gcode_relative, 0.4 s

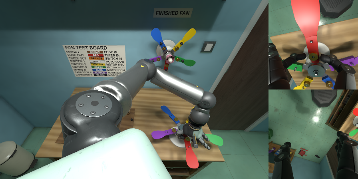R 521 -270 453, 0 0 -100, 0 100 0, 126, tips 0 -75 145, 23 74 147, 0 74 147, -23 74 147. L 499 214 116, 5 -5 -100, -72 69 -7, 35, tips 0 27 129, 23 -102 130, 0 -26 130, -23 -103 129. Base. Head 64 42. Camera 92 75 786, 32 66 -67, 90 -44 0

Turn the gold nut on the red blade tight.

T1 G91 G1 X0.0 Y-0.3 Z-0.1
T2 G91 G1 X-0.1 Y1.7 Z-1.7 A0.2 B0.3 C43.0 S34.8
